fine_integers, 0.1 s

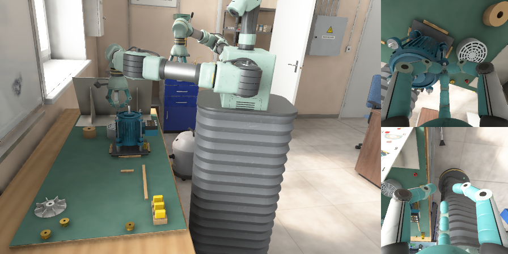R 329 -412 317, 0 0 -100, -99 17 0, 37, tips 0 -27 146, 23 13 147, -23 13 146. L 560 -47 196, 0 0 -100, 94 -34 0, 11, tips 0 14 133, 12 -7 133, -12 -7 133. Base. Camera 176 1104 576, 4 -93 -36, -100 -7 6
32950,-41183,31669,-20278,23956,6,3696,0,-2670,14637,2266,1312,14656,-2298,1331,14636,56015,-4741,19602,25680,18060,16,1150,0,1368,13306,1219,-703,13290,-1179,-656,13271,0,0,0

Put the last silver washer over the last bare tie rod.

32954,-41192,31663,-20286,23962,-13,3700,0,-2667,14642,2263,1356,14618,-2248,1277,14578,56016,-4676,18960,25680,18056,21,0,0,985,13081,669,-395,12895,-667,-354,12875,-1,1,4
